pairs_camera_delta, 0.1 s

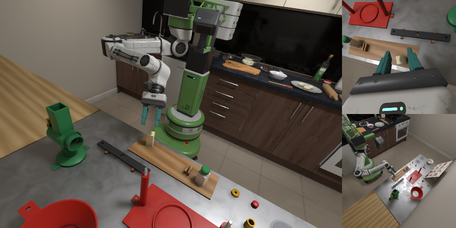R -86 37 667, -16 98 -12, -98 -15 10, 44. Base. Camera 547, 14 -82 -56

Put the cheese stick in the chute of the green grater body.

position x=+6 y=+10 z=+7 rotation rx=+0.6 ry=-3.1 rz=+2.1 | base forward=+0 left=+0 turn_left=+0.0
